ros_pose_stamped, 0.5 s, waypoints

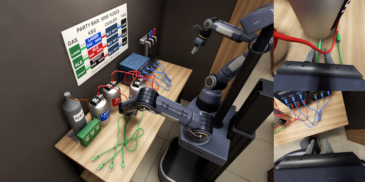R 276 -332 1163, 25 -5 -97, -21 -98 0, 31. L 531 124 798, 7 -61 -79, -99 -11 0, 31. Base. Camera 106 814 1759, 36 -64 -68, -86 -50 1
right_pose: {position: {x: 0.2761, y: -0.3321, z: 1.1627}, orientation: {x: 0.986, y: -0.103, z: 0.128, w: 0.014}}
right_gripper: {position: 0.0308}
left_pose: {position: {x: 0.5311, y: 0.1243, z: 0.7975}, orientation: {x: 0.704, y: -0.631, z: 0.243, w: 0.217}}
left_gripper: {position: 0.0312}
base: {forward: 0.0000, left: 0.0000, turn_left: 0.000}

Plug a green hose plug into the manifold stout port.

left_pose: {position: {x: 0.5323, y: 0.1123, z: 0.7980}, orientation: {x: 0.705, y: -0.630, z: 0.243, w: 0.217}}
